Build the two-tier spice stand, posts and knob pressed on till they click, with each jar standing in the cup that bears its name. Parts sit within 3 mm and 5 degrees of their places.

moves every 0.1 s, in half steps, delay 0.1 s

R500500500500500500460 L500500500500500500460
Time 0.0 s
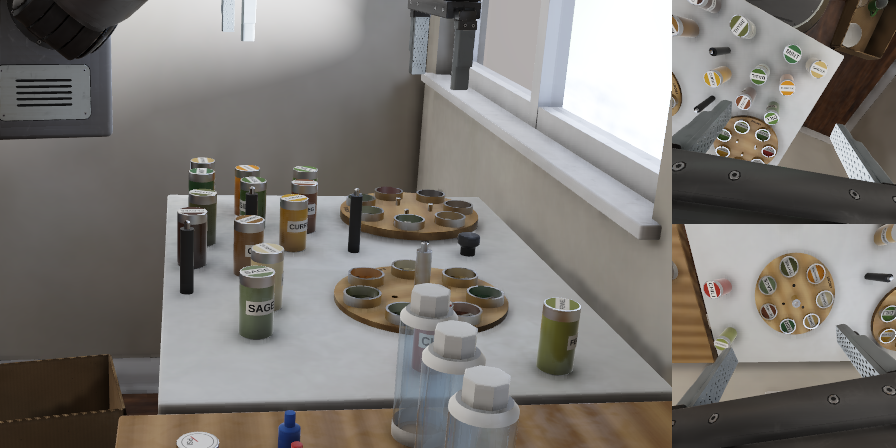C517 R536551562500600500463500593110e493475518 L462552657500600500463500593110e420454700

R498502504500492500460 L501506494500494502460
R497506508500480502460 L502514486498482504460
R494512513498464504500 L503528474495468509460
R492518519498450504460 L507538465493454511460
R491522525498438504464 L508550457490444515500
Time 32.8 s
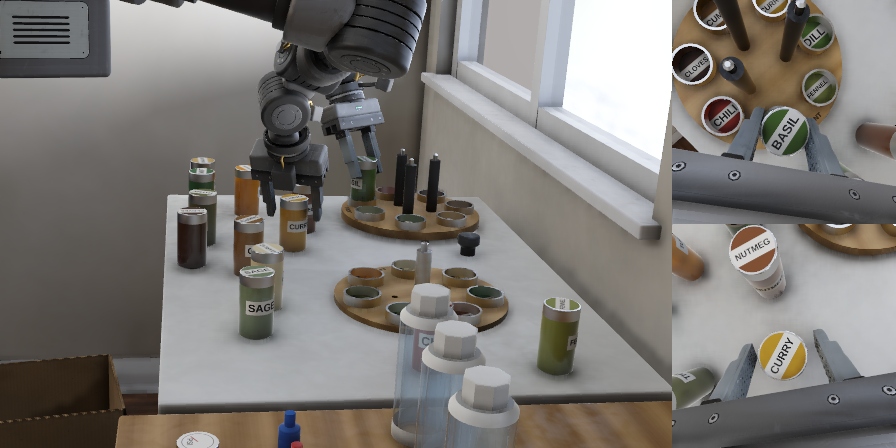C517 R490616622509590543598500481064e516533542 L519612671531590469430500429043e454514721

hold
hold
hold
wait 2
R500496500 L500496500
R504482502 L500480500
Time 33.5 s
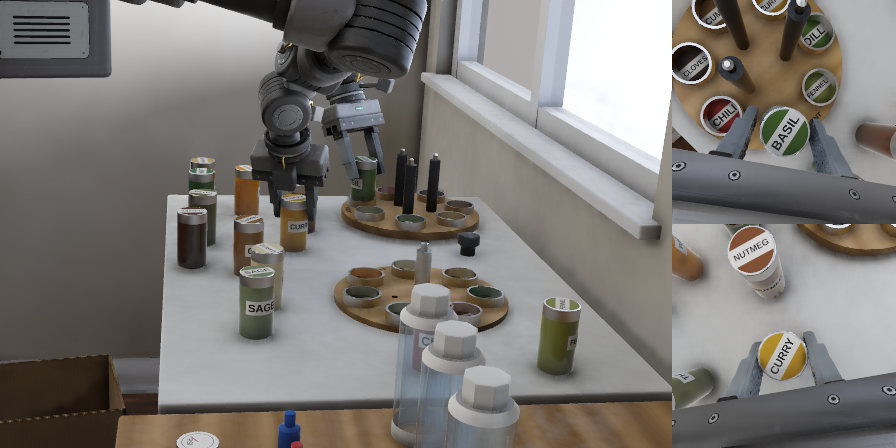C517 R490616622509590543598500481043e516533542 L519612671530590469429500429056e454514721

R511466505 L498456500
R532458516 L492430499e490442513
R557458529 L479420493500500500508
R580464538e506458515 L445444487
R591470544e506464519 L414484479
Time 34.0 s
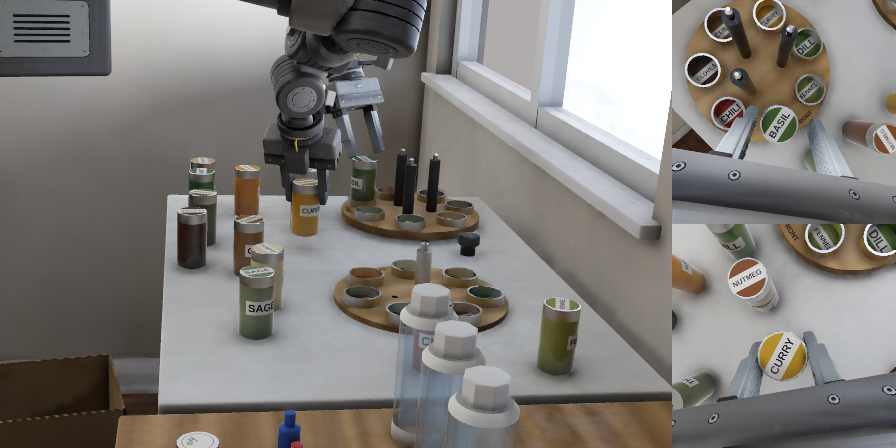C517 R498608626508590543598500481043e517524544 L516598671531590470430500429060e451502725

R597474547e505468521 L400520477500500500500
R597474549 L410532479
R599474547 L428534483
R599472547 L449524486
R597474547 L473514493
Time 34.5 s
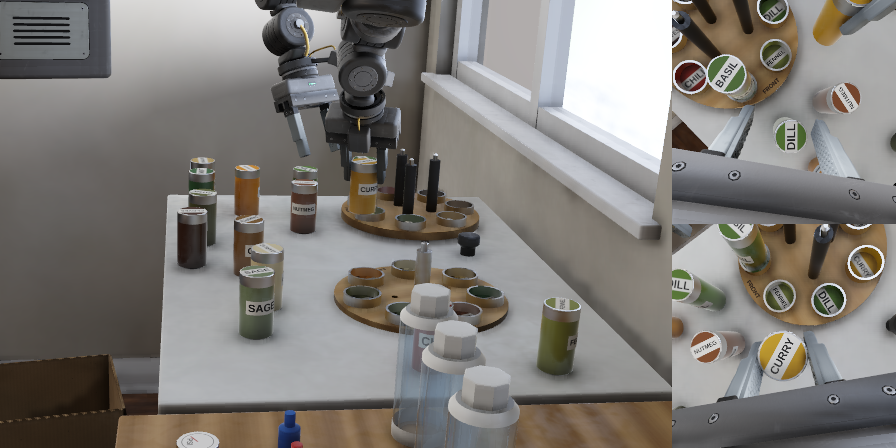C517 R522602638508590543598500481043e518518551 L496603666531590470430500429064e446506731

R597476547
R597482547
R595492546
R584516541
R570536533
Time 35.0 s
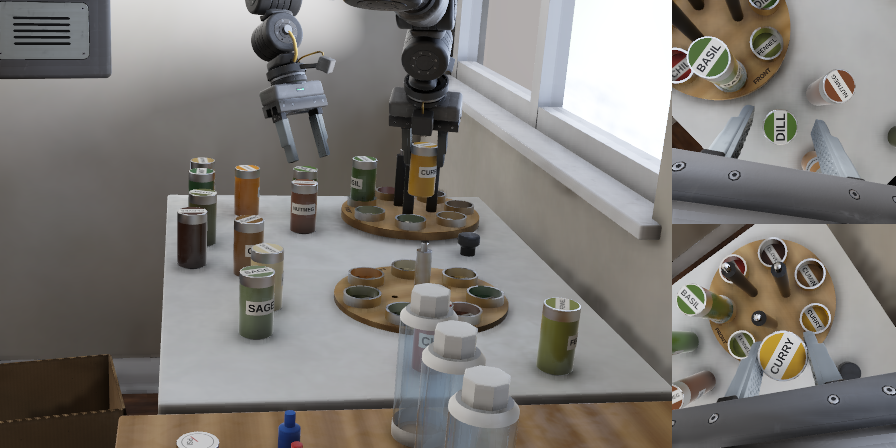C517 R546598649508590543598500481043e516517568 L493604665531590470430500429064e446506731

R550542522
R532534514
R515520506
hold
hold
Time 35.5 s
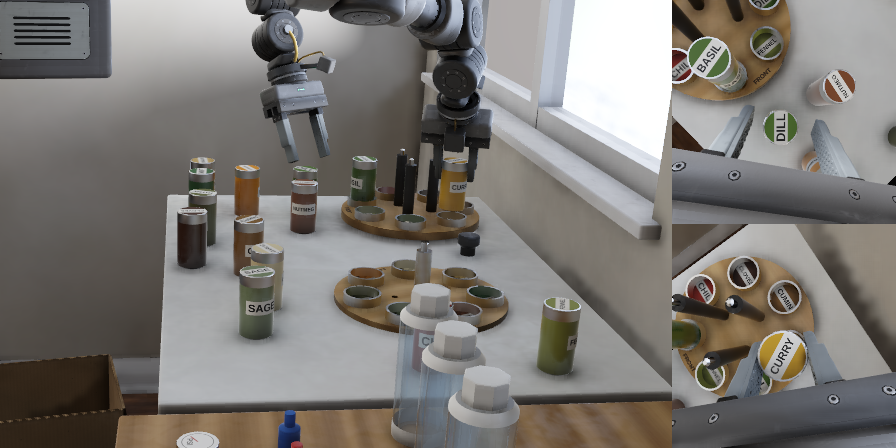C517 R556606654508590543598500481043e512522578 L493604665531590470430500429064e446506731

hold
hold
R498508500 L498526502
R498516500 L498550502e507534495
R500526500 L496560501
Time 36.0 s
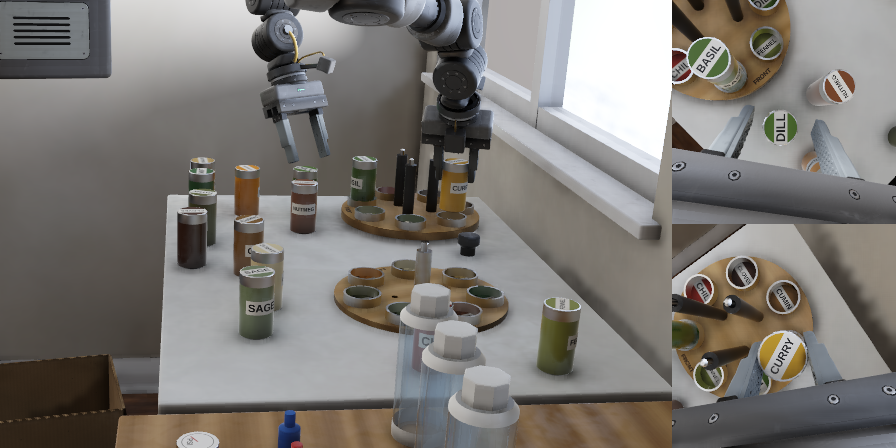C517 R556607654509590543598500481043e512523578 L493607665531590470430500429064e446510731

R502528500 L500548500
R500524500 L500534500
R498514498 L500518500
R498506498
hold
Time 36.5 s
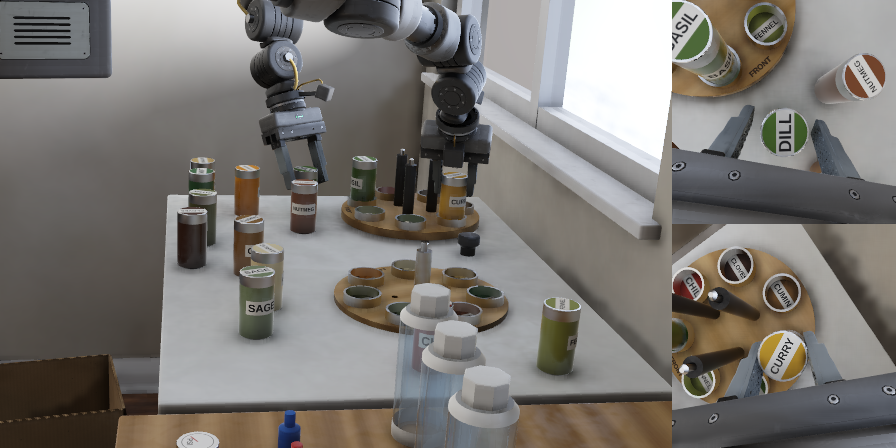C517 R556612654509590543598500481043e511526580 L493616665531590470430500429064e447515730

hold
R500504500498500500513 L500500500500500500471
hold
hold
hold
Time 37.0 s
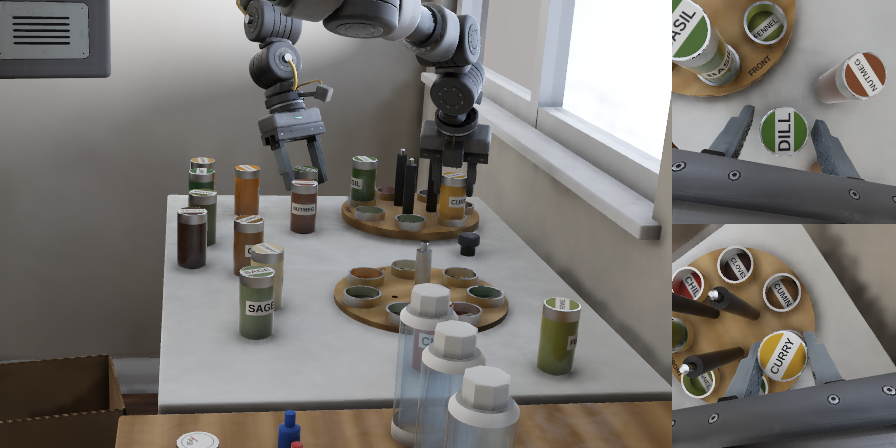C517 R556612654509590542598499481053e511527580 L493616665531590470430500429064e447515730

R500498500
hold
hold
hold
hold
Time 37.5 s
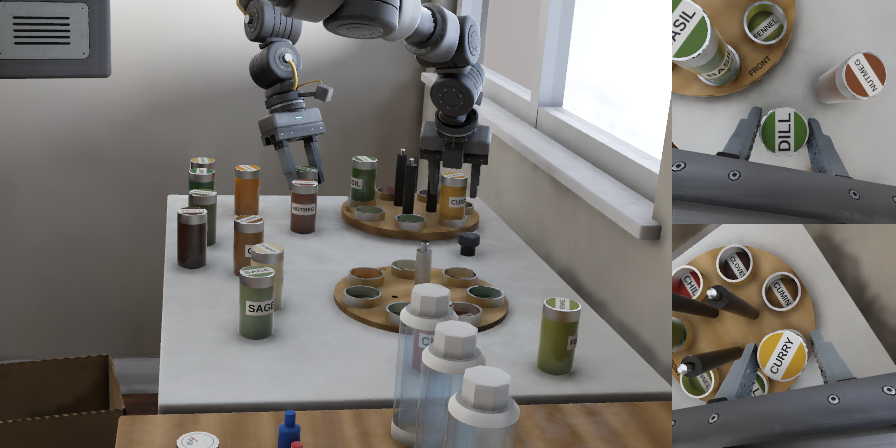C517 R556612654509590542598499481056e511526580 L493616665531590470430500429043e447515730

hold
R500496500 L502496500
R500480498 L506480499
R499460494 L513460494500502500500
R497442477502498500500 L530440484500504500500
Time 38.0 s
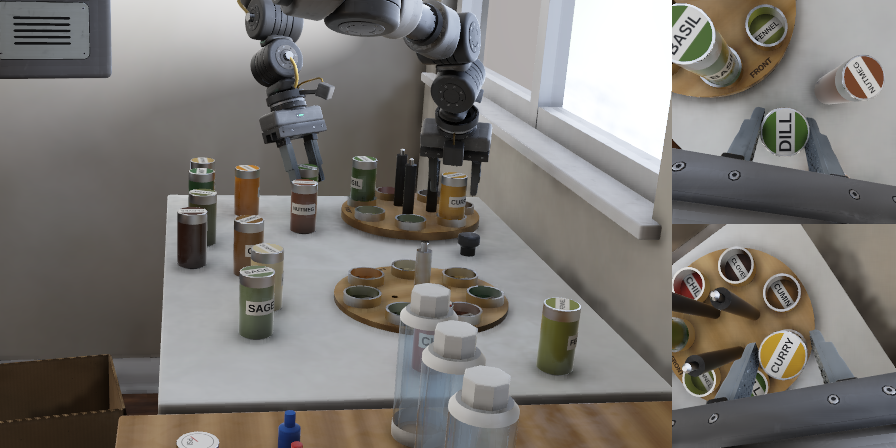C517 R556609653509590542598499481056e512524578 L494613665531590469429500429043e447513730

R492436455502496500508 L548430474500506500500
R490454422504494501500 L569426462500506500500
R485480399504492501500 L582426456500508500500
R484498385504492501500 L591430453500508500500e543452429
R483502383504492501500 L595434452500510500500e542458425
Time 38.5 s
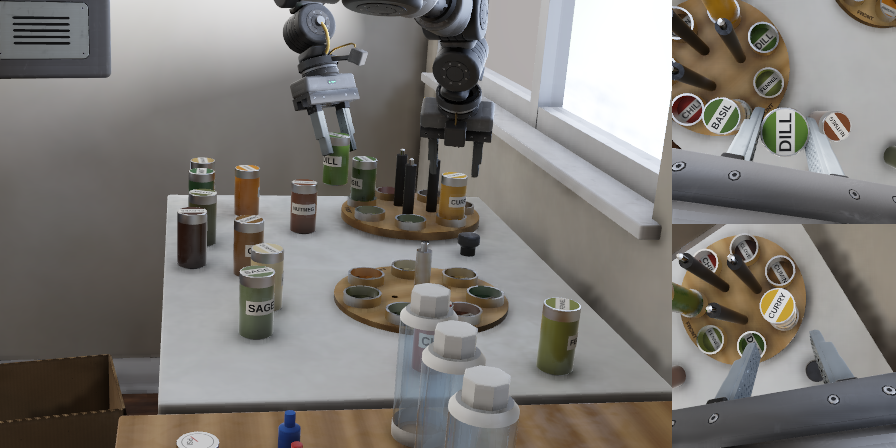C517 R553600635507589545599499486063e518517553 L511595656528590467425499434043e455501719

R481504383504492501500 L597440452500510498500
R481506383504492501500 L595452453500510498500
R482504385504492501500 L586492458500508498500
R483504383502492502500 L575538463500506500500
R482504385502492502500 L554576473500504500500
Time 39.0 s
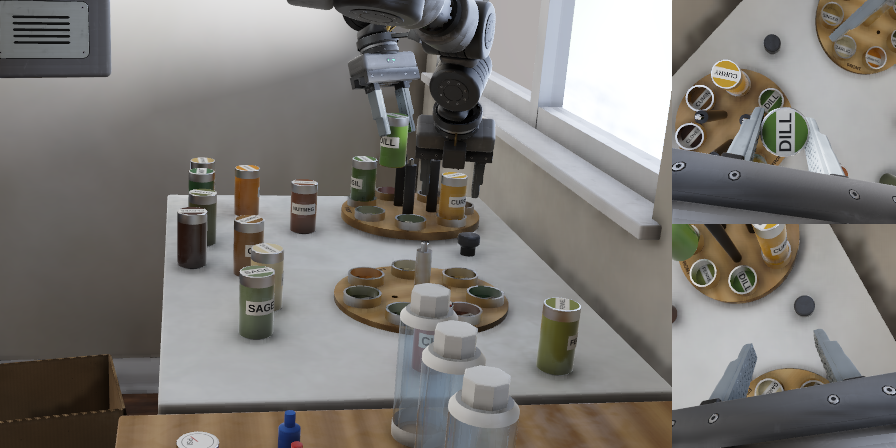C517 R548601605504588548600500492064e515516523 L533590645526590465420499440043e465501698

R484504387504492501500e470490403 L534588484
R482504387504492501500 L517578494500502498500
R480502385504492501500 L510558497
R480502385504492501500 L504530499
R482502385504490501500
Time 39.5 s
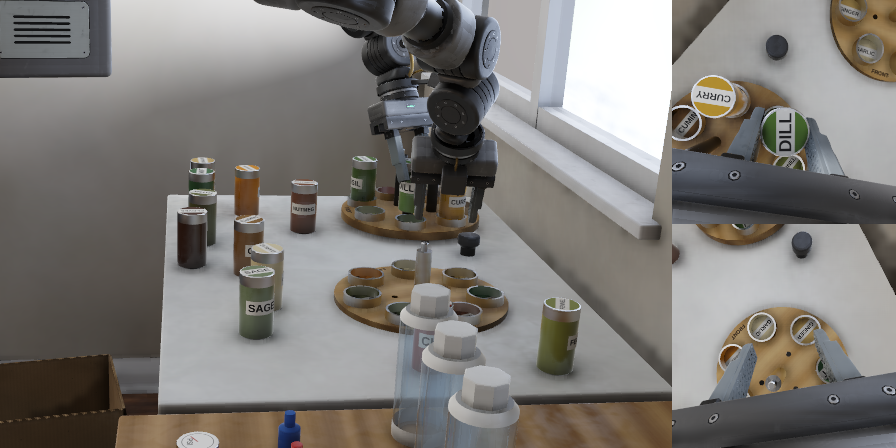C517 R544602577501586551600500499064e505515499 L539606643525590465419500441043e468515689

R482504385502492500500
R482504387502492500500
R482504387504492501500
R482504385504492501500
R481504383504492501500
